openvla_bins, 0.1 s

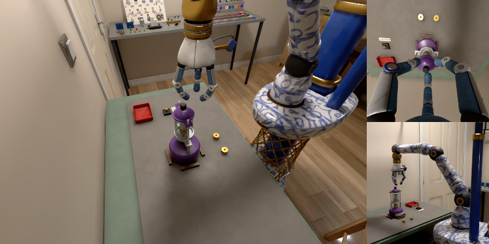R 33 -80 483, 2 72 70, -18 69 -70, 34, tips 0 -25 147, 21 12 147, -22 13 147. Base. Camera 567, -2 -71 -70

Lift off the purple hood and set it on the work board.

121 132 130 128 130 130 61 128 128 128 128 128 128 128 128 128 128 128 128
